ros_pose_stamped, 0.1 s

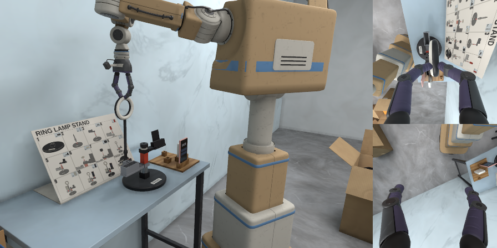R 351 -336 608, 1 0 -100, 0 100 0, 126, tips 0 -74 146, 0 74 147. L 299 480 394, 0 -1 -100, 87 49 0, 9, tips 0 13 144, 0 -12 144. Base. Camera -756 763 555, 85 -47 -25, -48 -88 3
right_pose: {position: {x: 0.3510, y: -0.3358, z: 0.6084}, orientation: {x: 0.000, y: 1.000, z: 0.002, w: 0.004}}
right_gripper: {position: 0.1261}
right_thumb: {thumb_x: 0.0000, thumb_y: -0.0744, thumb_z: 0.1461}
right_index: {index_x: 0.0000, index_y: 0.0736, index_z: 0.1467}
left_pose: {position: {x: 0.2985, y: 0.4804, z: 0.3936}, orientation: {x: 0.503, y: 0.864, z: -0.002, w: 0.003}}
left_gripper: {position: 0.0090}
left_thumb: {thumb_x: 0.0000, thumb_y: 0.0134, thumb_z: 0.1436}
left_index: {index_x: 0.0000, index_y: -0.0122, index_z: 0.1436}
base: {forward: 0.0000, left: 0.0000, turn_left: 0.000}

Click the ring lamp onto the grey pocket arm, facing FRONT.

right_pose: {position: {x: 0.3521, y: -0.3364, z: 0.6081}, orientation: {x: 0.000, y: 1.000, z: 0.003, w: 0.004}}
left_pose: {position: {x: 0.2981, y: 0.4815, z: 0.3917}, orientation: {x: 0.503, y: 0.864, z: -0.003, w: -0.001}}
left_gripper: {position: 0.0000}
left_thumb: {thumb_x: 0.0000, thumb_y: -0.0166, thumb_z: 0.1243}
left_index: {index_x: 0.0000, index_y: 0.0291, index_z: 0.1131}
base: {forward: 0.0000, left: 0.0002, turn_left: 0.000}
